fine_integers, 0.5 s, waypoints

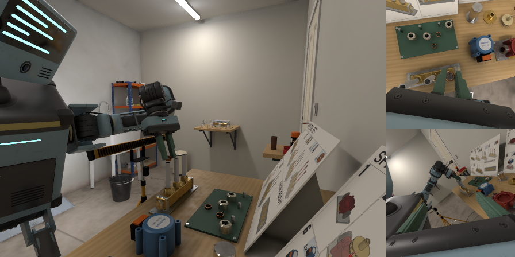R 425 -140 277, 0 100 -7, 92 -3 -39, 110. L 467 341 169, 41 -5 -91, -14 -99 -1, 19. Camera 901 -47 324, -65 75 -13, 76 65 0
42547,-13984,27685,-14317,-9478,-8804,11000,46727,34066,16863,30385,-2176,6585,1938

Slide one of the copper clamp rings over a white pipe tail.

42630,-13915,27675,-14322,-9478,-8807,11000,46859,33912,16263,30360,-2194,6581,997
